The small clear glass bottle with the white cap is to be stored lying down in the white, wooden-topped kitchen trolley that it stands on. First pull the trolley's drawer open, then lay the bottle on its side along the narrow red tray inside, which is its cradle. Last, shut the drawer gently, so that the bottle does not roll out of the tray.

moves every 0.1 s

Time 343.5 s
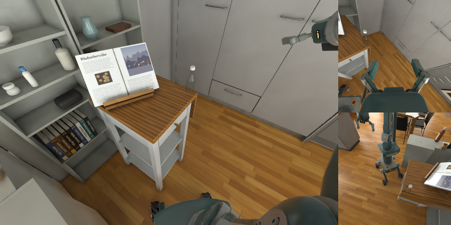C548 R586535349503544590590459517070

R500499500
R498504501500499501500
R495513502500498501500
R491524505499496502500
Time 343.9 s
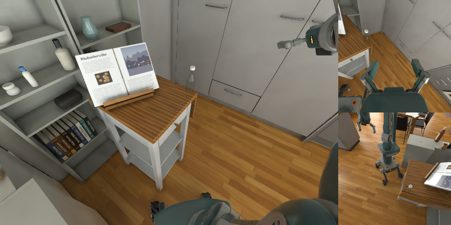C548 R585538349502544590590460518070

R486535508499493504500
R483543509499492505500
R481546510499492505500
R481547510499492505500
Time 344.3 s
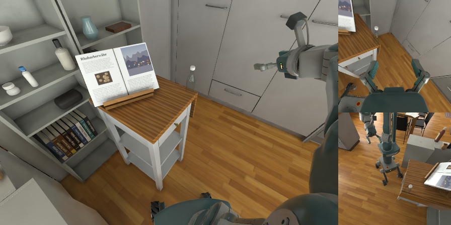C548 R577556353489545589590466528070

R480548510498491505500
R481548509498491505500
R481547510499492505500
R481547510499492505500
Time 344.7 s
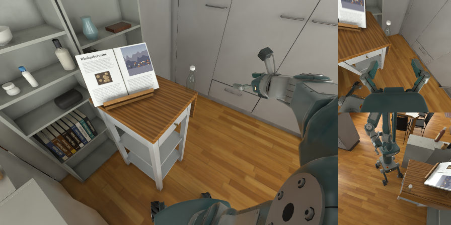C548 R569577358475545586588473540070

R480548509498492505500
R480547509498491505500
R480547509499491505494
R480547509499492505500
